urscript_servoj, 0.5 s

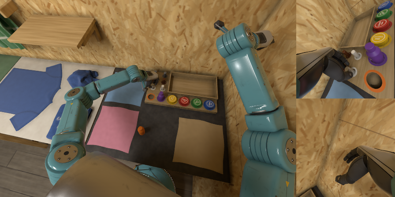R joints 105 -2 -60 53 15 -98 87, 715 -92 403, 49 -1 -87, 59 -73 34, 58, tips 15 10 124, 21 83 126, 4 83 126. L joints 66 50 -63 90 56 -55 20, 605 267 63, 3 1 -100, -95 33 -2, 23, tips 15 -28 124, 21 -66 125, 4 -66 126. Torso joints 270. Base. Camera 189 11 781, 38 28 -88, 50 -86 -6
servoj([1.8276, -0.0302, -1.0514, 0.9230, 0.2615, -1.7108, 1.5220]) # right
rq_move(102) # right
set_thumb([0.015, 0.010, 0.124]) # right
set_index([0.021, 0.083, 0.126]) # right
set_middle([0.004, 0.083, 0.126]) # right
servoj([1.1522, 0.8647, -1.0989, 1.5736, 0.9781, -0.9516, 0.3552]) # left
rq_move(193) # left
set_thumb([0.015, -0.028, 0.124]) # left
set_index([0.021, -0.066, 0.125]) # left
set_middle([0.004, -0.066, 0.126]) # left
set_torso([0.270])
set_base([0.000, 0.000, 0.0000])

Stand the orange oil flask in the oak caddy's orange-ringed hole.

rq_move(101) # right
servoj([1.2359, 0.8900, -1.0572, 1.7300, 0.9897, -1.1318, 0.4624]) # left
rq_move(194) # left
